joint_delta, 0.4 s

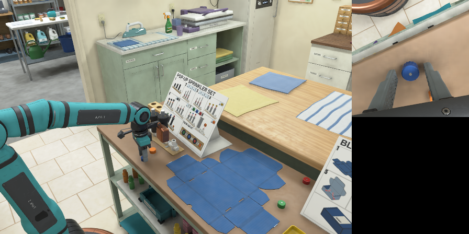R joints 17 -15 127 0 69 17, 458 -122 24, 0 0 -100, 56 83 0, 43. Base. Camera -327 -784 793, 74 45 -49, 50 -87 -4

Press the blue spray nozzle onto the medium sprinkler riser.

R500501504500495500500 B500500500
